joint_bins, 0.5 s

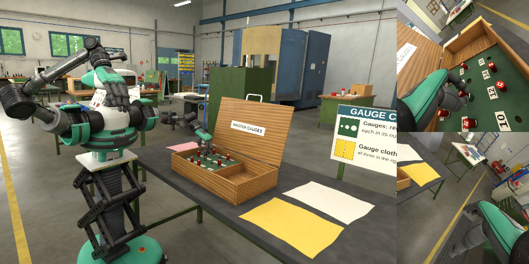R joints 144 52 -88 96 -84 98 -135, 470 -210 441, 0 0 -100, 100 0 0, 96, tips 15 -12 123, 21 106 124, 4 106 125, -13 107 122, -28 104 102. L joints 129 119 -117 141 60 -67 33, 381 379 105, 6 2 -100, -99 -10 -7, 7, tips 14 -35 124, 24 -52 125, 7 -61 125, -10 -43 56, -22 -42 51. Torso joints 224. Base. Camera 1242 -667 573, -64 73 -25, 75 66 3

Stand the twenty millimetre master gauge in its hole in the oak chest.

128 128 128 128 128 128 128 255 128 128 128 128 128 128 128 128 128 128 128 128 128 128 128 126 130 127 129 126 130 128 0 128 128 128 128 128 128 128 128 128 128 128 128 128 128 128 128 128 128 128
